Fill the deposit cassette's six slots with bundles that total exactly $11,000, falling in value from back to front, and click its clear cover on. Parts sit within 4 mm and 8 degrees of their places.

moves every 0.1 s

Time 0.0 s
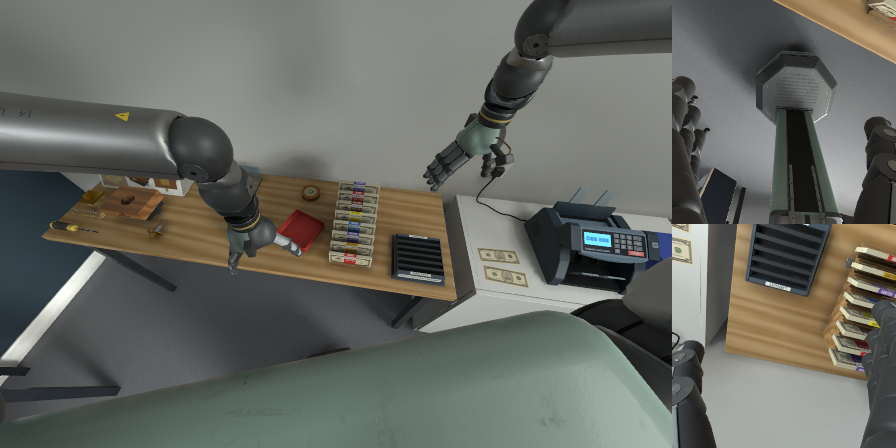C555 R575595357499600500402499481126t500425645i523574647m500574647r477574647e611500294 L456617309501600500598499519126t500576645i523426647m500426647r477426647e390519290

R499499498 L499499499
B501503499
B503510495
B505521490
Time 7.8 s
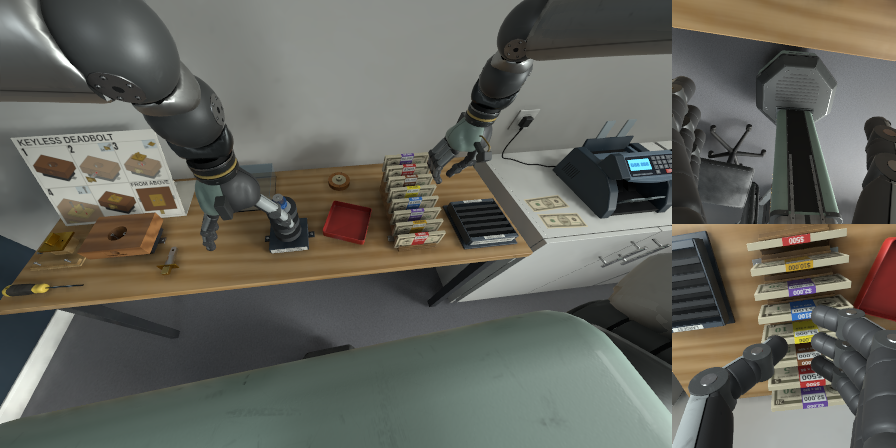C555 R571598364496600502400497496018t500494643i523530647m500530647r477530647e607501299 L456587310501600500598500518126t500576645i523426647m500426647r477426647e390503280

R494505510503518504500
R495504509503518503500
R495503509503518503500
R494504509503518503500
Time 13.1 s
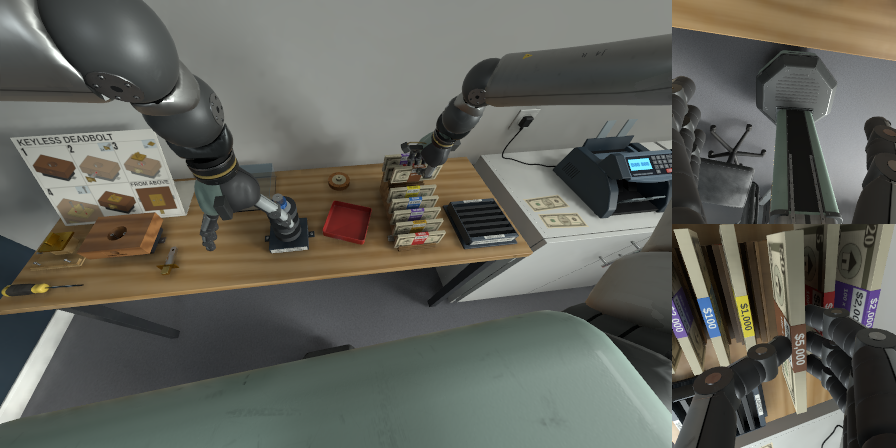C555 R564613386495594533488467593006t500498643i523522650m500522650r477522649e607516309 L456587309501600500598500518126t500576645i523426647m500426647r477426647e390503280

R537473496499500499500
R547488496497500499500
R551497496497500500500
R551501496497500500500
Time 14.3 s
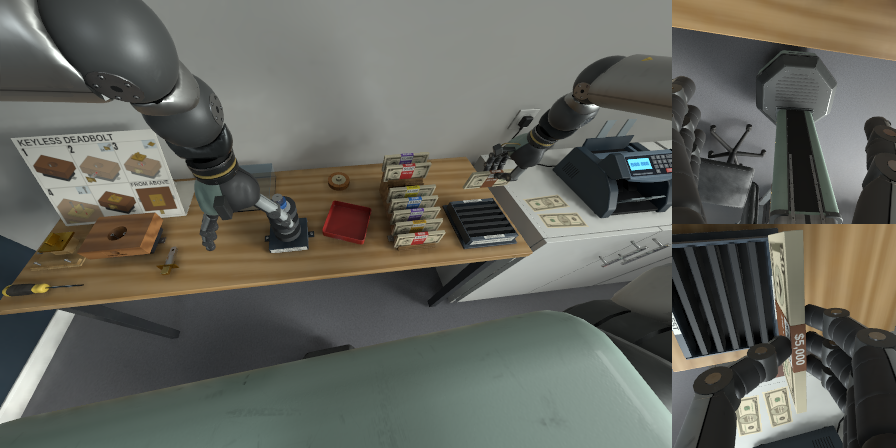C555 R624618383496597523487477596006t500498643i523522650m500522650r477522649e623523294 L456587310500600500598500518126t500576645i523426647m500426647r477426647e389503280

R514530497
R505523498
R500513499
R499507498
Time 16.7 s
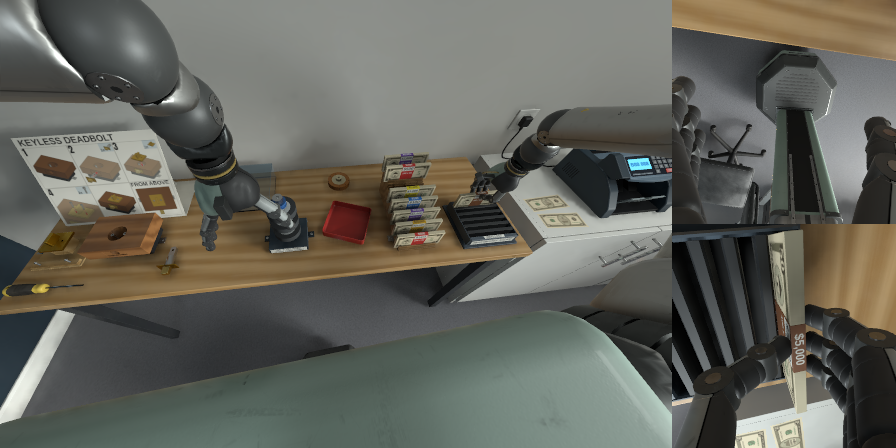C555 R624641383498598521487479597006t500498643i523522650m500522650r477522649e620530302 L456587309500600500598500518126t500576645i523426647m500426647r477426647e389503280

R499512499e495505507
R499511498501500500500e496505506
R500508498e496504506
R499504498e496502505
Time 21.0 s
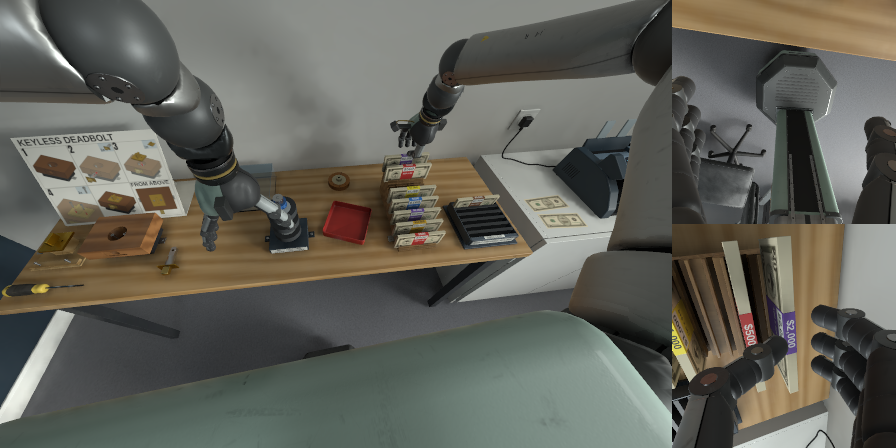C555 R558612405496595532488468594018t500494643i523530647m500530647r477529647e590513318 L456587309500600500598500518126t500576645i523426647m500426647r477426647e389503280

hold
R501507499501500500500
R502516499
R502519499
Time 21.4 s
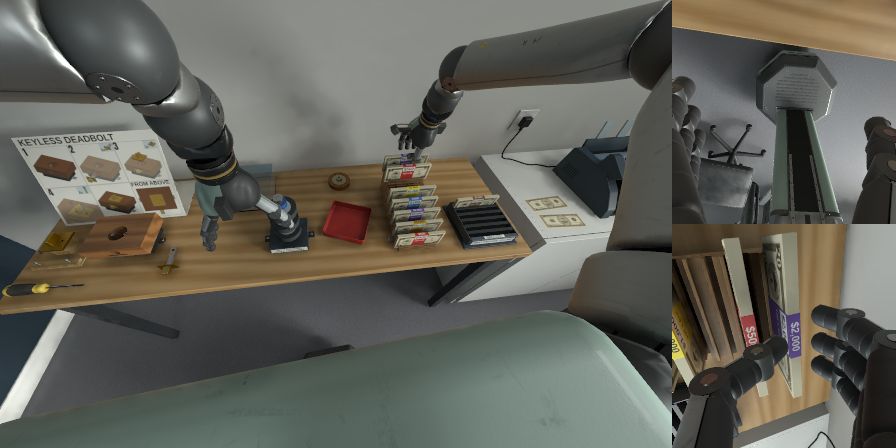C555 R558615405496594533488467594018t500494643i523530647m500530647r477529647e591515319 L456587309501600500598499518126t500576645i523426647m500426647r477426647e389503280

R500515499
R500508499
hold
R499499498
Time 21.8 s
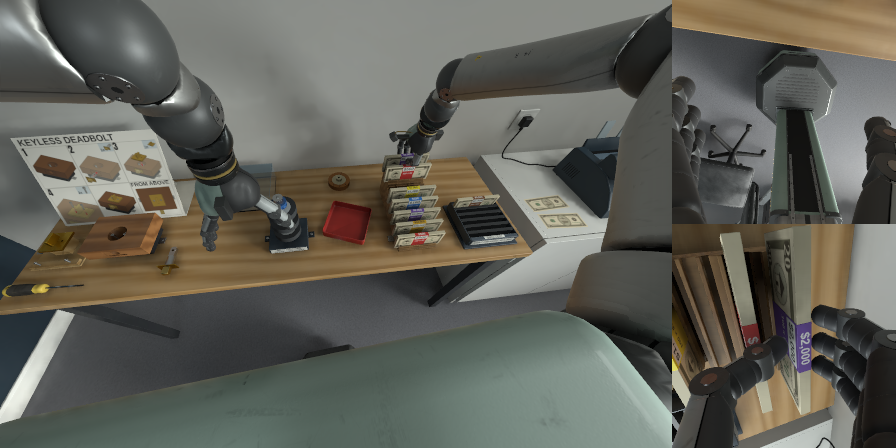C555 R558619405496594533488467594018t500494643i523530647m500530647r477529647e590517320 L456587309500600500598500518126t500576645i523426647m500426647r477426647e389503280

hold
hold
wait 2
R500500499
Rt500499500
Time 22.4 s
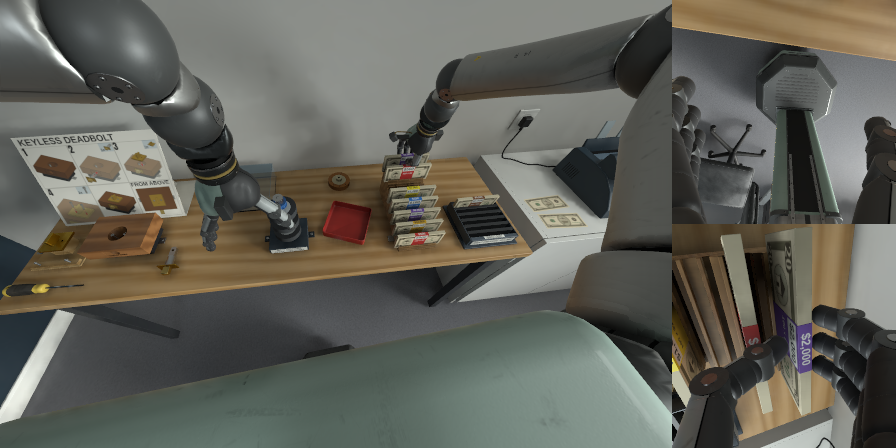C555 R558619405496594533488467594018t500494643i523530647m500530647r477529647e590517320 L456587309501600500598500518126t500576645i523426647m500426647r477426647e389503280

R500499498t500498501
Rt500497501
Rt500498500
Rt500500499
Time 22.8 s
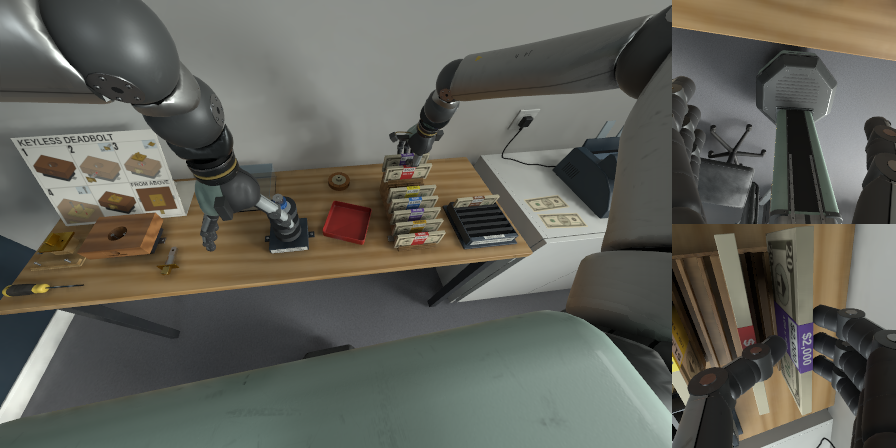C555 R558620405496594533488467594019t500492644i523530647m500530647r477529647e590517320 L456587309500600500598500518126t500576645i523426647m500426647r477426647e389503280

hold
Rt500505498i500493500m500493500r500493500
Rt500509495i500496501m500496501r500496501
Ri500496501m500496501r500496501
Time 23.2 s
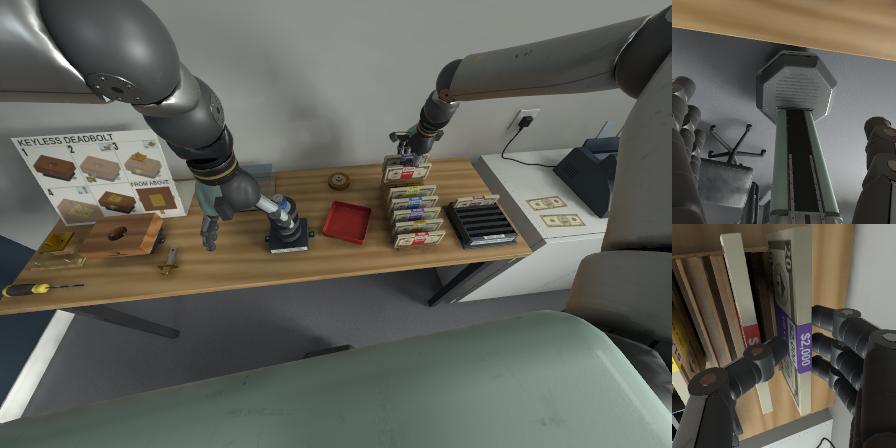C555 R558620405496594533488467594012t500496642i523526647m500526647r477526647e591517320 L456587309500600500598500518126t500576645i523426647m500426647r477426647e389503280

Ri500495501m500495501r500495501
Rt500504498i500494500m500494500r500494500
Rt500504499i500494500m500494500r500495501
Rt500505499i500493499m500493499r500494500
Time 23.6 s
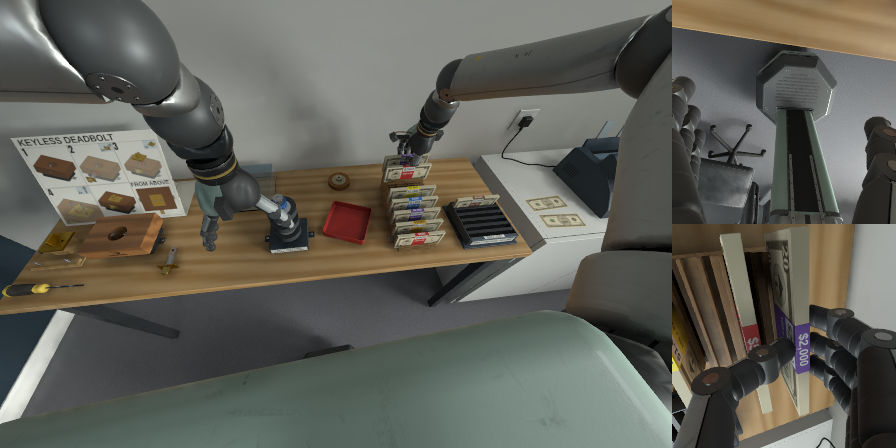C555 R558619405496594533488467594006t500500640i523523649m500523649r477523649e591517320 L456587309500600500598500518126t500576645i523426647m500426647r477426647e389503280

Rt500506499r500493500
Rr500493499
Rt500507498i500494499m500494499
Rt500507496
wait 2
R500496499
R500489499
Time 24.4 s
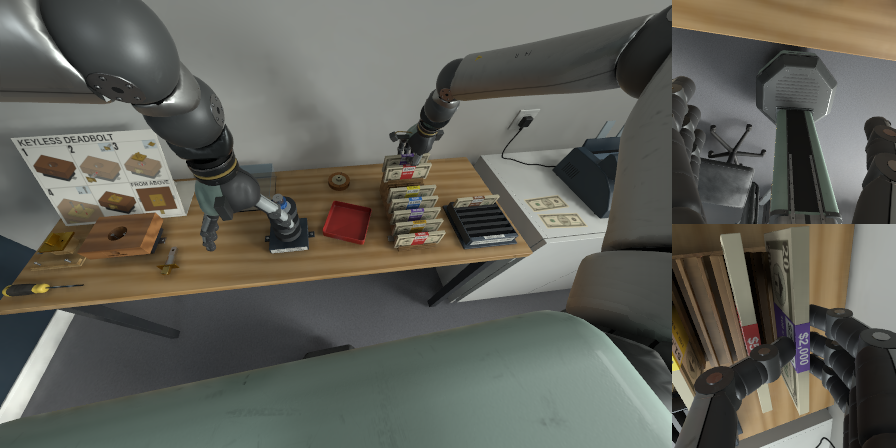C555 R558619405496594533488467594005t500500641i523523649m500523649r477523650e591517320 L456587309501600500598500518126t500576645i523426647m500426647r477426647e389503280

R500477499
R503467497
R516463491
R531468484
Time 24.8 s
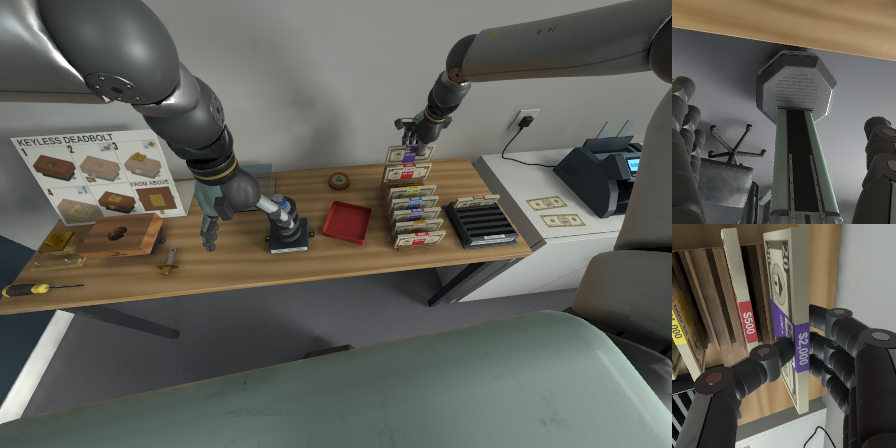C555 R562608403496594533488467594005t500500641i523523649m500523649r477523650e594511315 L456587309501600500598499518126t500576645i523426647m500426647r477426647e390503280

R542480479
R548492477
R550499476499500500500
R549501476499500499500
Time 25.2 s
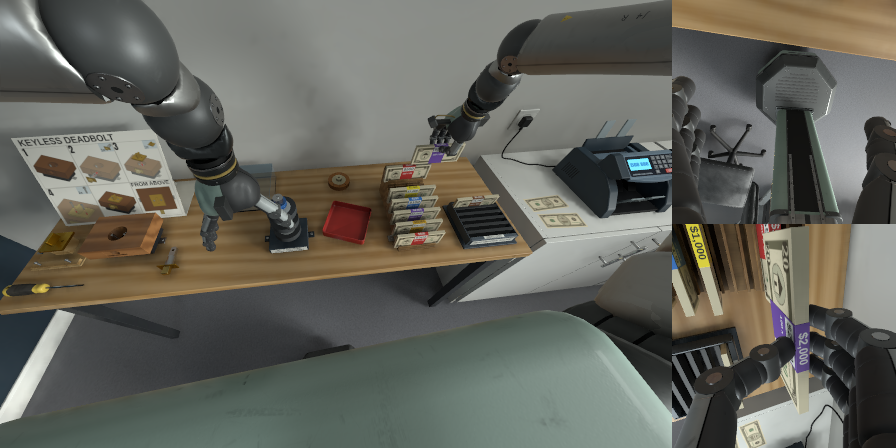C555 R581603394495594533488467594005t500500641i523523649m500523649r477523650e608509304 L456587309501600500598500518126t500576645i523426647m500426647r477426647e389503280

R549503476499500499500
R547505476
R548509476
R547513476499500499500
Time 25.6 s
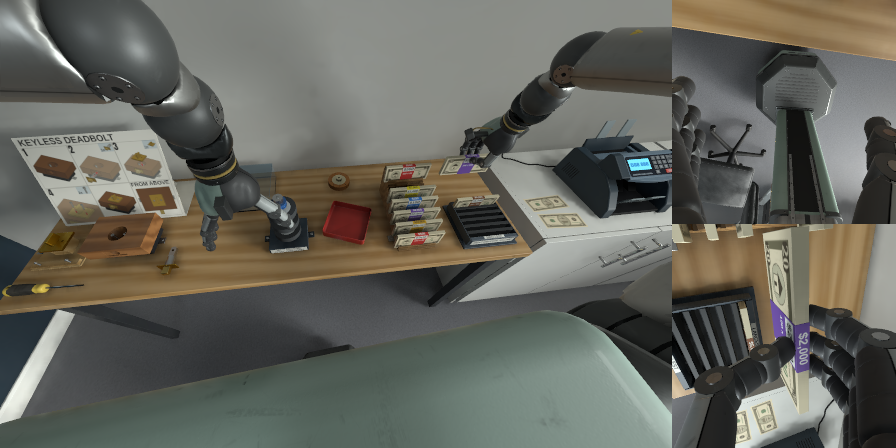C555 R602606385496595532488468594005t500500641i523523649m500523649r477523650e622514292 L456587310501600500598499518126t500576645i523426647m500426647r477426647e389503280

R546517477
R543521479
R536529482
R527534485
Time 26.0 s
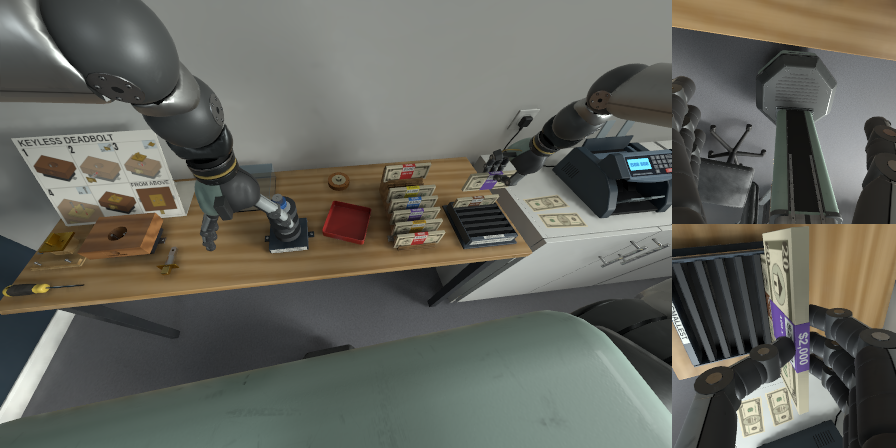C555 R620617377496595531488468594005t500500641i523523649m500523649r477523650e630523284 L456587310500600500598500518126t500576645i523426647m500426647r477426647e389503280

R516532490
R506524495
R500514498
R499507498
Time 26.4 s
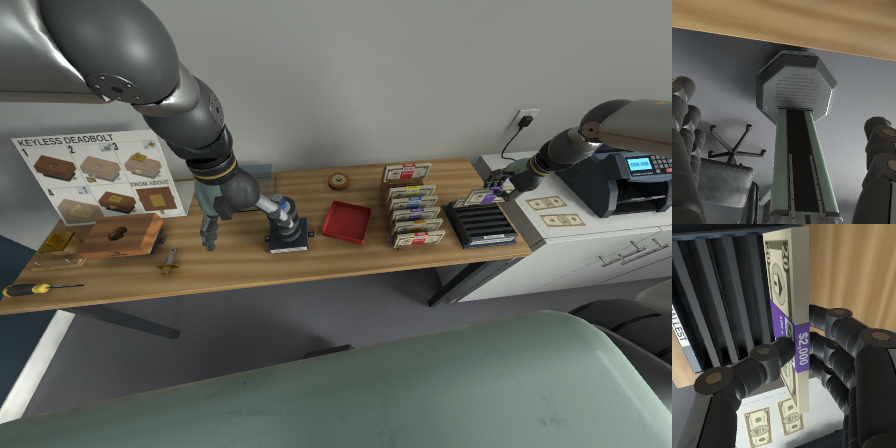C555 R625628374496595531488469594005t500500641i523523649m500523649r477523650e631528283 L456587310500600500598500518126t500576645i523426647m500426647r477426647e389503280

R499502498
hold
R499498499
hold
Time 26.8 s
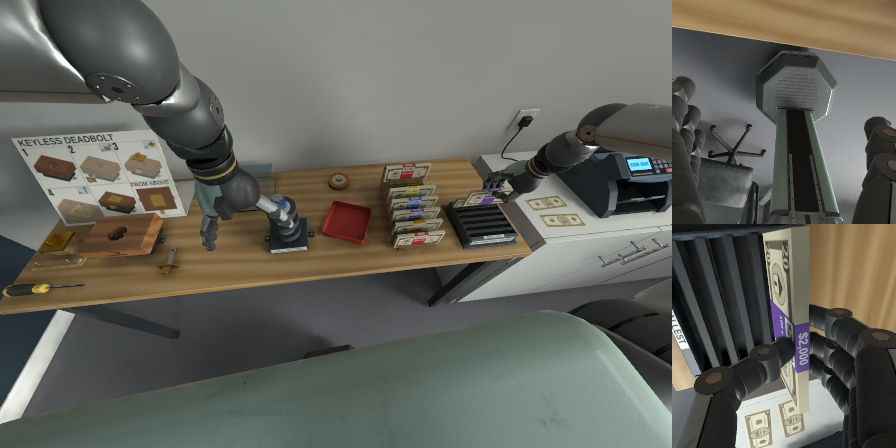C555 R625629375496595531488469594005t500500641i523523649m500523649r477523650e631528284 L456587310500600500598500518126t500576645i523426647m500426647r477426647e389503280

hold
hold
hold
R499497498
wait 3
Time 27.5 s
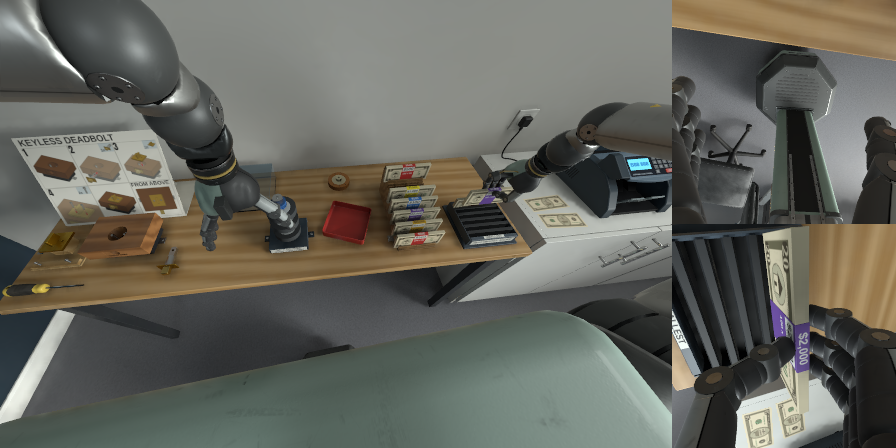C555 R625629375496595531488469594005t500500641i523523649m500523649r477523650e631528284 L456587310500600500598500518126t500576645i523426647m500426647r477426647e389503280

R500501498503500500500
R501504498505500501500
R501506497506500501500
R500506498507500500500
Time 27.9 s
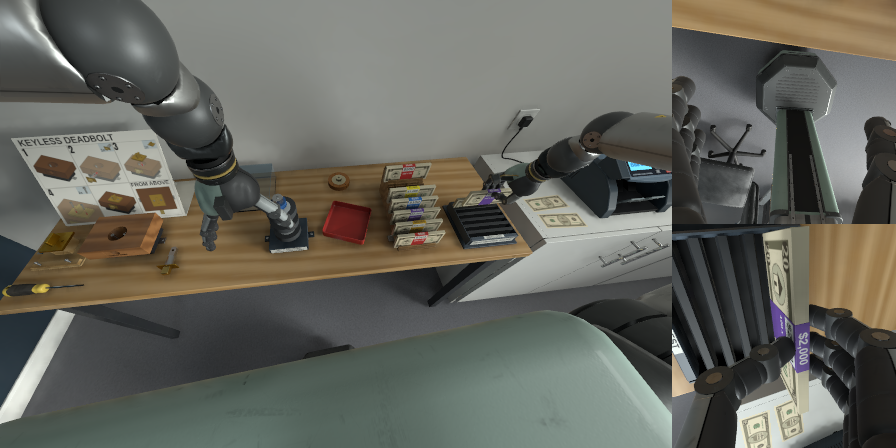C555 R625631375495593537488463592005t500500641i523523649m500523649r477523650e634533279 L456587310500600500598500518126t500576645i523426647m500426647r477426647e389503280

R499511497
R499514498
R499514499500499500500
R499512499
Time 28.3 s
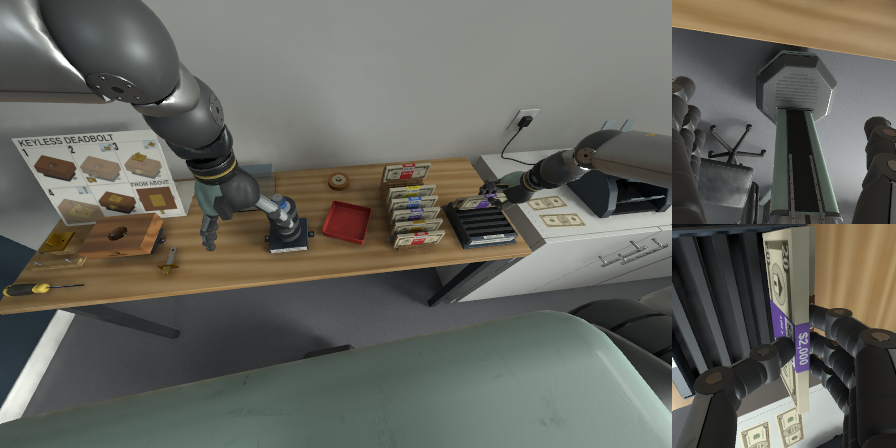C555 R625637375495592540488460591005t500500641i523523649m500523649r477523650e635535279 L456587310500600500598500518126t500576645i523426647m500426647r477426647e389503280

R499512498
R499513498
R499513499
R500513499
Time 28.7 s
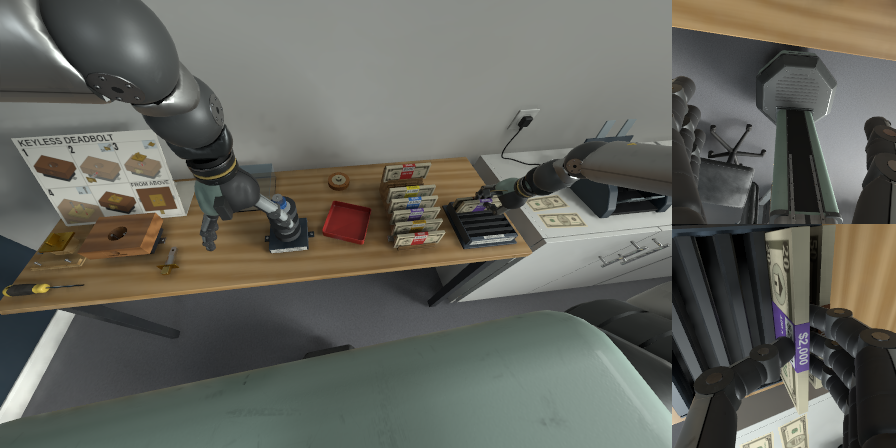C555 R625643375495592540488460591005t500500641i523523649m500523649r477523650e633536282 L456587310500600500598500518126t500576645i523426647m500426647r477426647e389503280

R500511499
R499508498
R499503498
hold
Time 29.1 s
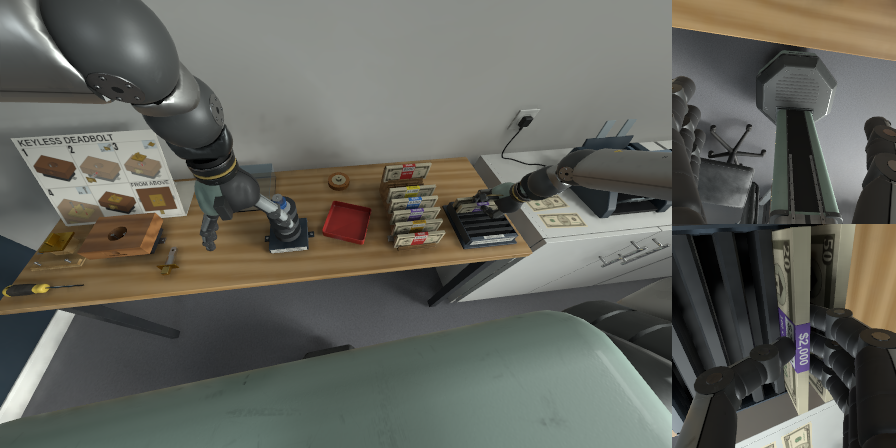C555 R625647375495592540487460591005t500500641i523523649m500523649r477523650e633536284 L456587310500600500598500518126t500576645i523426647m500426647r477426647e389503280

hold
hold
Rt500496502i500507500m500507500r500506500
Rt500493504r500507500
Rt500491505
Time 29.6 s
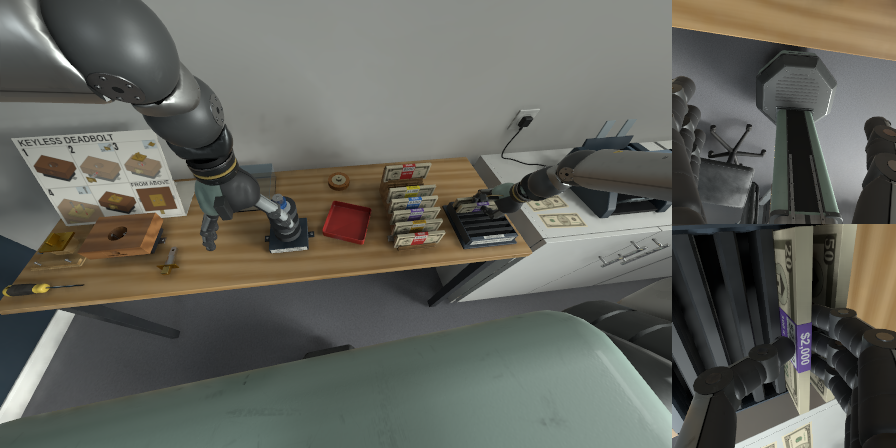C555 R625648374495592540488460591011t500498642i523527649m500527649r477526650e633536284 L456587310500600500598500518126t500576645i523426647m500426647r477426647e389503280

Rt500494503i500504500m500504500r500505500
Rt500499500i500501500m500500499r500501500
R499498499t500502499i500499500m500499500r500499500
Rt500503498
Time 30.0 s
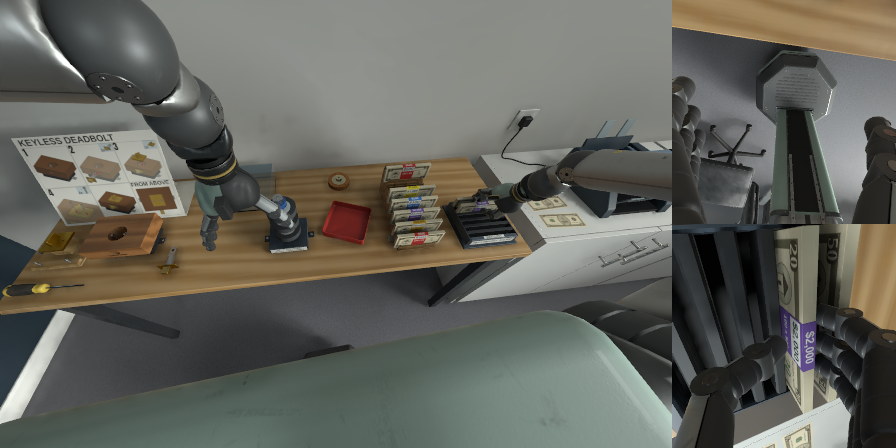C555 R625648375495592540488460591018t500494644i523530649m500529649r477530650e633536284 L456587310500600500598500518126t500576645i523426647m500426647r477426647e389503280

Rm500499500
hold
hold
R499492499
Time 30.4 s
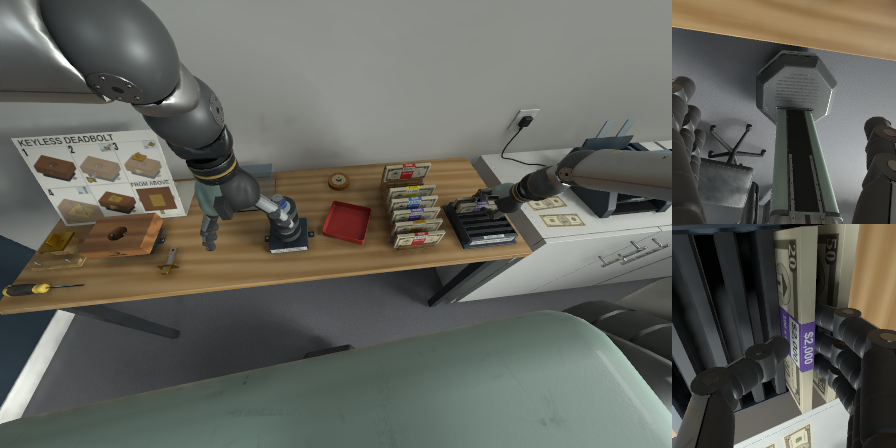C555 R625648375495592540487460591015t500496643i523529649m500529649r477529650e633536284 L456587310500600500598500518126t500576645i523426647m500426647r477426647e389503280

R498484499
R494473497
R486466495i500500499r500500499
R470469492499500500500t500499501m500500499r500501499
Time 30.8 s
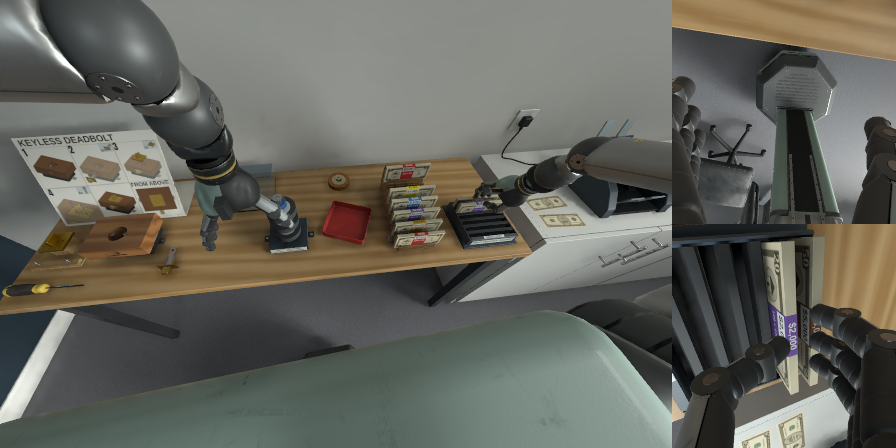C555 R622638374495591540487459591015t500496643i523529649m500529649r477528649e635536279 L456587310500600500598500518126t500576645i523426647m500426647r477426647e389503280

R455479489498501500500t500499500i500501498m500501498r500502498
R447486487498501499500
R445488487498500499500t500499500
R445489487497500500500r500500499
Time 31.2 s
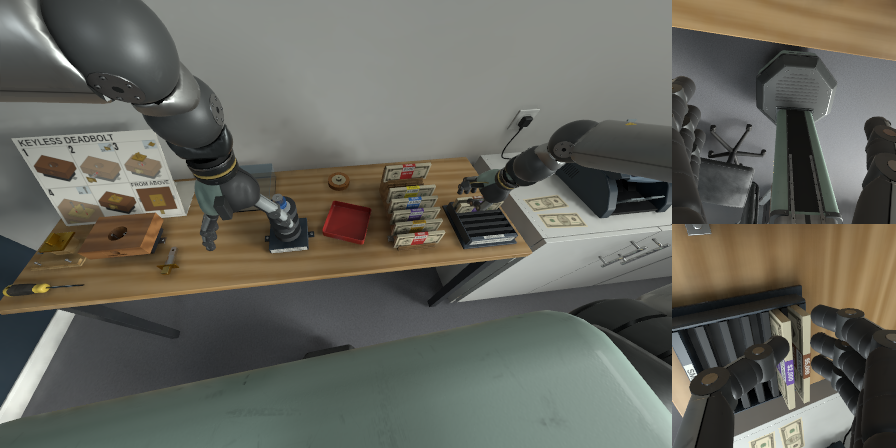C555 R601631369496592538488462592016t500495643i523529647m500529647r477530648e633530281 L456587310500600500598500518126t500576645i523426647m500426647r477426647e389503280

R446489488497500501500
R444489487497500501500t500499500
R445489487498500500500
R447493488498499500500
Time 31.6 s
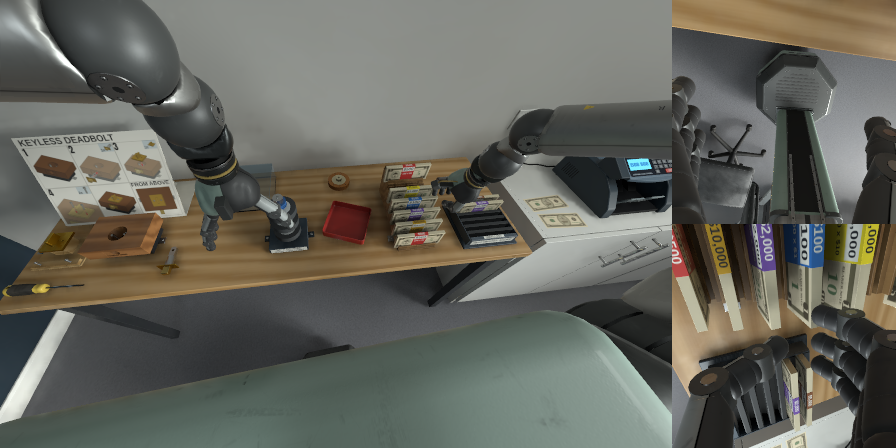C555 R578627364496594534488466593017t500494643i523530647m500529647r477529647e624520292 L456587310500600500598500518126t500576645i523426647m500426647r477426647e389503280

R451499489
R467509492
R484516495
R495512498
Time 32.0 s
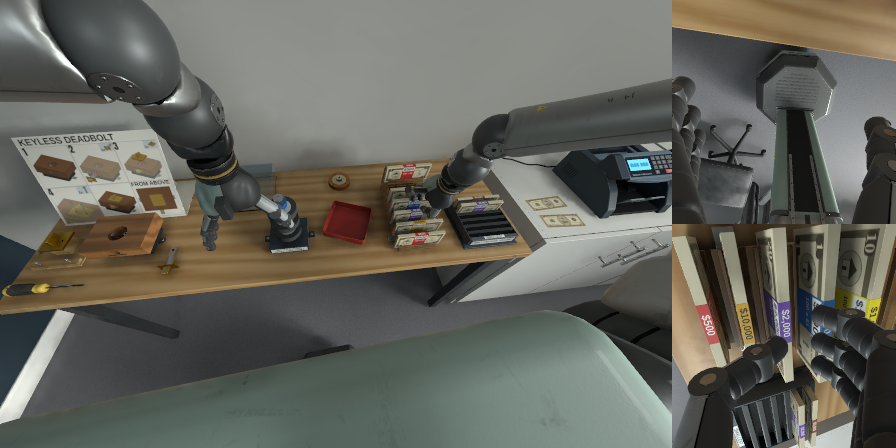C555 R564630360496595532488467594018t500494643i523530647m500529647r477529647e616517302 L456587310501600500598500518126t500576645i523426647m500426647r477426647e390503280

R500504499
hold
hold
R498508499500501500500
